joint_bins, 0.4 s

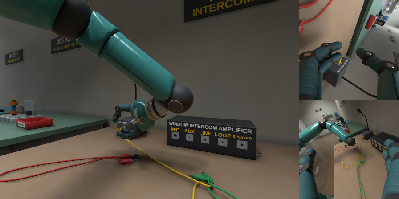R joints 51 50 21 103 -59 80 -108, 482 -215 343, 19 98 -7, 94 -20 -29, 126, tips 0 -75 146, 12 74 147, -12 74 147. L joints 118 50 -118 92 66 -107 -16, 557 367 105, 15 91 -39, -23 42 88, 27, tips 0 22 146, 12 -21 146, -12 -21 146. Torso joints 424. Base. Head 29 2. Camera 181 44 207, 87 48 -3, 48 -88 0

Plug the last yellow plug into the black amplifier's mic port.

128 128 128 128 128 128 128 255 128 128 128 128 128 128 128 128 128 145 138 131 162 156 141 213 54 128 128 128 128 128 128 128 128 128 128 128 128 128 128 128
